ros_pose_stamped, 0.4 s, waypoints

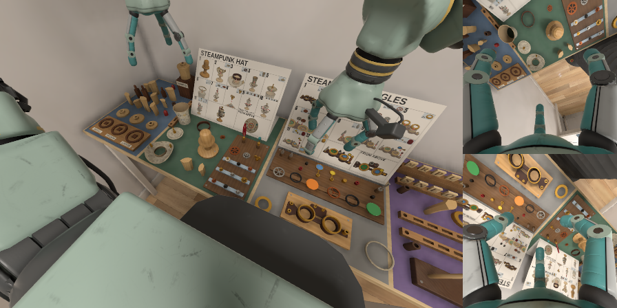R 406 -37 1103, 0 0 -100, -11 99 0, 80, tips 0 -55 146, 39 22 145, -39 22 145. L 451 419 1183, 0 0 -100, 0 -100 0, 142, tips 0 82 147, 71 -41 147, -71 -41 147. Base. Head 26 53. Camera 92 35 1385, 53 27 -80, 45 -90 0
right_pose: {position: {x: 0.4063, y: -0.0368, z: 1.1029}, orientation: {x: 0.056, y: -0.998, z: 0.001, w: 0.001}}
right_gripper: {position: 0.0802}
right_thumb: {thumb_x: 0.0000, thumb_y: -0.0546, thumb_z: 0.1464}
right_index: {index_x: 0.0388, index_y: 0.0225, index_z: 0.1452}
right_middle: {middle_x: -0.0388, middle_y: 0.0225, middle_z: 0.1452}
left_pose: {position: {x: 0.4506, y: 0.4190, z: 1.1835}, orientation: {x: 1.000, y: 0.000, z: -0.001, w: 0.001}}
left_gripper: {position: 0.1421}
left_thumb: {thumb_x: 0.0000, thumb_y: 0.0820, thumb_z: 0.1466}
left_index: {index_x: 0.0711, index_y: -0.0410, index_z: 0.1465}
left_middle: {middle_x: -0.0711, middle_y: -0.0411, middle_z: 0.1465}
base: {forward: 0.0000, left: 0.0000, turn_left: 0.000}
head: {pan: 0.462, tilt: 0.930}

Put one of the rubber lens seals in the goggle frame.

right_pose: {position: {x: 0.4242, y: -0.0430, z: 1.0452}, orientation: {x: 0.113, y: -0.994, z: 0.000, w: -0.001}}
right_gripper: {position: 0.0538}
right_thumb: {thumb_x: 0.0000, thumb_y: -0.0369, thumb_z: 0.1384}
right_index: {index_x: 0.0277, index_y: 0.0163, index_z: 0.1325}
right_middle: {middle_x: -0.0277, middle_y: 0.0163, middle_z: 0.1325}
left_pose: {position: {x: 0.4505, y: 0.4191, z: 1.1835}, orientation: {x: 1.000, y: 0.000, z: 0.000, w: 0.001}}
